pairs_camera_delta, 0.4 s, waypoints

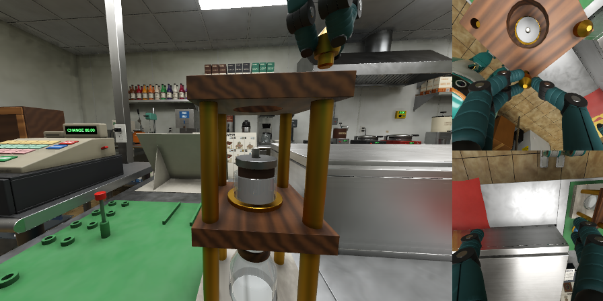R 342 -101 137, 0 99 13, -100 -1 8, 126, tips 0 -75 146, 12 74 147, -12 74 147. L 90 -100 131, 0 99 14, 77 -9 64, 8, tips 0 13 144, 12 -13 146, -12 -13 146. Base. Head 5 7. Camera 277, 0 -99 -13

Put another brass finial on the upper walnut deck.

L: position x=-1 y=+10 z=+1 rotation rx=+0.0 ry=-0.1 rz=+0.0 grip=-8 thumb thumb_x=+0 thumb_y=-21 thumb_z=-10 index index_x=+0 index_y=+17 index_z=-8 middle middle_x=+0 middle_y=+19 middle_z=-8 | base forward=+0 left=+0 turn_left=+0.0
